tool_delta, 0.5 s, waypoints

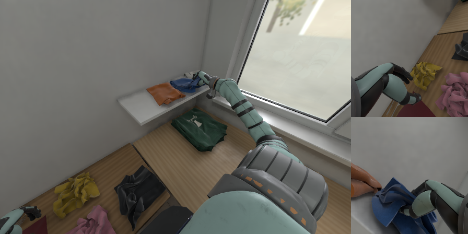R 101 279 631, -53 61 59, -41 -79 45, 6, tips 15 24 105, 19 42 106, 4 42 105. L -424 480 53, 0 100 0, 47 0 -88, 36, tips 13 -15 105, 18 -64 105, 3 -64 105. Base. Head -40 40. Camera 1532, 1 65 76, 100 -1 0

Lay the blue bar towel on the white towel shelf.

R501490502499500499494t499525491i498484492m500494496 L500500500t500500500 B500500500 E501500
